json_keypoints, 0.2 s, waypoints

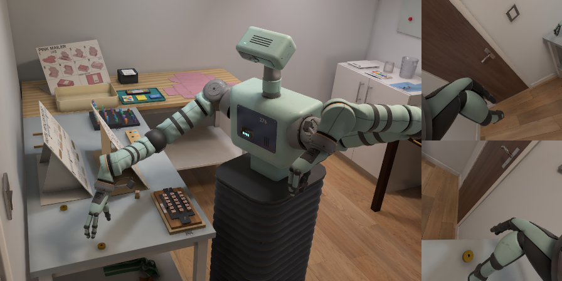R 650 -149 88, 0 0 -100, 90 43 0, 81, tips 13 -10 103, 20 86 105, 6 90 105. L 402 401 410, 1 0 -100, -100 0 -1, 10, tips 13 -23 105, 12 -55 105, 5 -37 62. Base. Camera 1176 889 970, -62 -65 -44, -74 67 5
{"right": {"points": [649.8, -149.8, 208.4, 604.3, -170.8, 88.4, 695.2, -127.6, 88.5], "thumb": [12.9, -10.4, 103.3], "index": [19.8, 85.7, 105.4], "middle": [5.5, 90.0, 104.9]}, "left": {"points": [401.6, 401.3, 529.8, 387.3, 400.9, 409.7, 417.4, 400.9, 409.9], "thumb": [12.9, -23.3, 104.8], "index": [12.4, -55.2, 105.5], "middle": [4.9, -36.8, 62.2]}, "base": [0.0, 0.0, 0.000]}

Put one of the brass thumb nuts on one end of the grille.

{"right": {"points": [649.9, -149.7, 208.1, 604.2, -170.6, 88.1, 695.2, -127.7, 88.1], "thumb": [12.9, -7.4, 104.3], "index": [19.8, 84.7, 105.4], "middle": [5.5, 86.0, 104.9]}, "left": {"points": [401.6, 401.3, 529.7, 387.4, 401.1, 409.6, 417.5, 401.1, 409.8], "thumb": [13.0, -23.1, 104.8], "index": [12.1, -54.9, 105.4], "middle": [4.7, -37.0, 62.3]}, "base": [0.1, 0.2, 0.000]}
